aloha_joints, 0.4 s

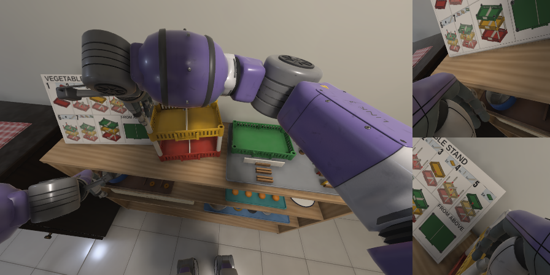R joints 98 0 -81 97 48 -94 81, 437 160 245, 2 2 -100, 98 18 3, 20, tips 15 29 125, 24 64 126, 6 63 125, -10 43 56. L joints 74 84 -104 137 17 -76 114, 305 345 42, 0 0 -100, -77 -64 0, 26, tips 15 -26 124, 24 -67 125, 6 -67 126, -10 -40 66. Torso joints 517. Base. Head -4 50. Camera 106 -6 529, 64 -5 -76, -7 -100 0
[1.284, 1.468, -1.808, 2.386, 0.297, -1.334, 1.990, 0.27, 0.015, -0.026, 0.124, 0.024, -0.067, 0.125, 0.006, -0.067, 0.126, -0.010, -0.040, 0.066, 1.712, -0.001, -1.410, 1.692, 0.837, -1.644, 1.417, 0.20, 0.015, 0.029, 0.125, 0.024, 0.064, 0.126, 0.006, 0.063, 0.125, -0.010, 0.043, 0.056, 0.517, 0.000, 0.000, 0.000, -0.072, 0.870]

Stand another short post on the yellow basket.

[1.284, 1.467, -1.807, 2.387, 0.297, -1.336, 1.990, 0.27, 0.015, -0.026, 0.124, 0.023, -0.066, 0.125, 0.006, -0.067, 0.126, -0.010, -0.040, 0.066, 1.755, 0.013, -1.352, 1.701, 0.886, -1.686, 1.387, 0.39, 0.015, 0.021, 0.125, 0.024, 0.073, 0.126, 0.006, 0.073, 0.125, -0.010, 0.041, 0.065, 0.517, 0.000, 0.000, 0.000, -0.071, 0.870]
